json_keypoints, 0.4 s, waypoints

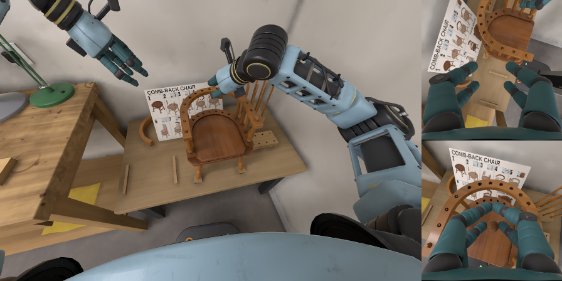R 532 -94 434, 64 25 -73, 37 -93 1, 0, tips 19 -5 130, 19 8 131, -19 19 131, -19 -16 131. L 525 140 514, 17 -45 -88, -93 -37 0, 42, tips 18 29 131, 19 -29 131, -19 -29 131, -19 29 131. Base. Head -8 54. Camera 126 -10 716, 58 -8 -81, -14 -99 0
{"right": {"points": [455.6, -123.3, 521.5, 528.6, -84.5, 434.0, 535.9, -103.1, 434.1], "thumb": [18.6, -5.4, 130.5], "index": [18.6, 7.7, 130.6], "middle": [-18.6, 18.6, 131.0], "ring": [-18.6, -15.9, 130.8]}, "left": {"points": [504.2, 193.9, 619.4, 496.2, 129.0, 514.1, 553.9, 151.7, 513.9], "thumb": [18.5, 29.0, 131.0], "index": [18.6, -29.2, 130.9], "middle": [-18.6, -29.3, 130.8], "ring": [-18.6, 29.0, 131.0]}, "base": [0.0, 0.0, 0.000], "head": [-0.139, 0.948]}

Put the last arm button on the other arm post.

{"right": {"points": [390.7, -38.0, 517.3, 456.6, 12.1, 429.9, 466.7, -5.1, 429.9], "thumb": [18.6, -3.1, 129.5], "index": [18.6, 4.5, 129.4], "middle": [-18.6, 13.6, 129.5], "ring": [-18.6, -11.0, 129.3]}, "left": {"points": [504.6, 192.3, 620.2, 496.1, 128.7, 514.2, 553.9, 151.4, 514.1], "thumb": [18.5, 29.8, 131.0], "index": [18.6, -29.7, 130.8], "middle": [-18.6, -29.8, 130.8], "ring": [-18.6, 30.0, 130.4]}, "base": [-0.2, 0.4, 0.000], "head": [-0.131, 0.950]}
